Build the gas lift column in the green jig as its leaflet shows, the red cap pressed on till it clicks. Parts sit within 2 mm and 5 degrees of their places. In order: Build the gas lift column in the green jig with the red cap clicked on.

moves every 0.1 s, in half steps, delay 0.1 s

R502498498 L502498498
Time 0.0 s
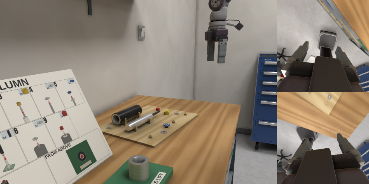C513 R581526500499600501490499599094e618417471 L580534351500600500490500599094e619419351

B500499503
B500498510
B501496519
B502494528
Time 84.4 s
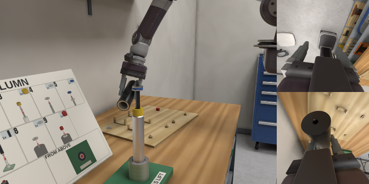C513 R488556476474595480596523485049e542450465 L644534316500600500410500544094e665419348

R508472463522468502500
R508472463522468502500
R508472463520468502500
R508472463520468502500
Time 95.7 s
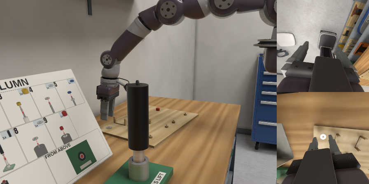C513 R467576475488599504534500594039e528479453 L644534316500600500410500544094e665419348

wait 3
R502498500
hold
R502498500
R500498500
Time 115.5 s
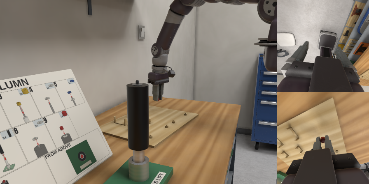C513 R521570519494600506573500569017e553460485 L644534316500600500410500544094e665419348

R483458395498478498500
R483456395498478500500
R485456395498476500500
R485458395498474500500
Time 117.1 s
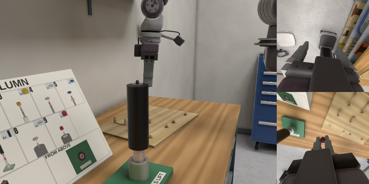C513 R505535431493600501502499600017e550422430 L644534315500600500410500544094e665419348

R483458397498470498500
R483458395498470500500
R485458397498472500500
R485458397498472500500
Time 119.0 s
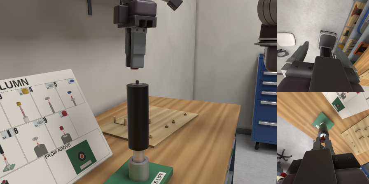C513 R496515381494600497458500591017e554421406 L644534315500600500410500544094e665419348

hold
R502498500
hold
hold
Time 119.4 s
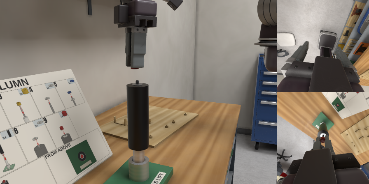C513 R496515381494600497458500591017e554421406 L644534315500600500410500544094e665419348

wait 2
R508512503
R511524505
R509528505
R506524503
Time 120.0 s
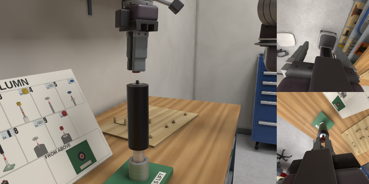C513 R497518382494600497458500591017e553422405 L644534315500600500410500544094e665419348

R504518502
R502512500
R502510500
R502510502
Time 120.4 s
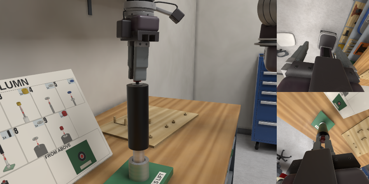C513 R497523382494600497458500591017e552424405 L644534315500600500410500544094e665419348

R502510502
R504514502
hold
hold
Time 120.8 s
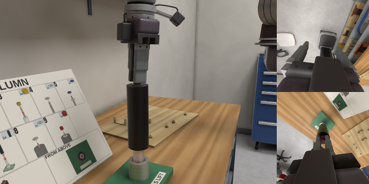C513 R497524382493600497458500591017e551424404 L644534316500600500410500544094e665419348

hold
R502508502
R502504502
R502498502
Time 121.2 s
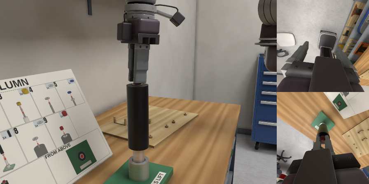C513 R498524382493600497458500591017e551424404 L644535315500600500410500544094e665419348

R502494502
hold
hold
hold
R504494502500500500515
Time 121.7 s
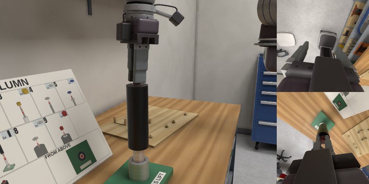C513 R497524382494600497458500591017e552424405 L644534315500600500410500544094e665419348

hold
hold
hold
hold
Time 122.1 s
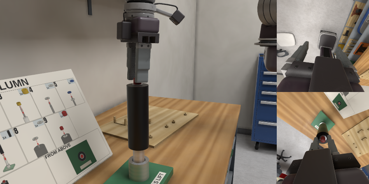C513 R498523382494600497458500591032e552424405 L644534315500600500410500544094e665419348

hold
R502484500
R506468503500500500515
R525458511
R549458523500500500523
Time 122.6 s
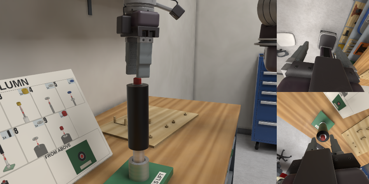C513 R498519382494600497458500591047e553422405 L644534315500600500410500544094e665419348

R570464533
R585472539500500500517
R582480538
R572484533500500498507
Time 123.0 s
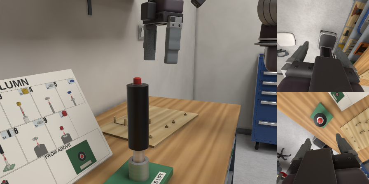C513 R513513389493600497458500591087e565413410 L644534316500600500410500544094e665419348

R553488525502500498500
R534492517
R519496510
hold
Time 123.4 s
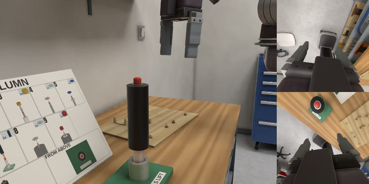C513 R522511393493600497458499591094e574408414 L644534315500600500410500544094e665419348

hold
hold
hold
hold
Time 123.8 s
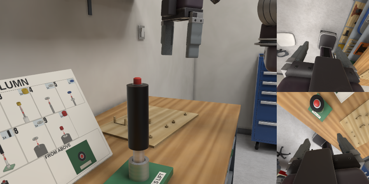C513 R523511393494600498458499591094e574408415 L644534315500600500410500544094e665419348

hold
hold
hold
hold
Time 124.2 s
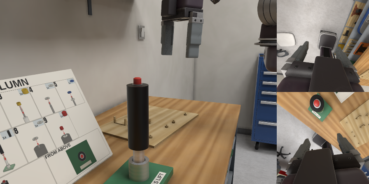C513 R523511393494600498458499591094e574408414 L644534315500600500410500544094e665419348

done
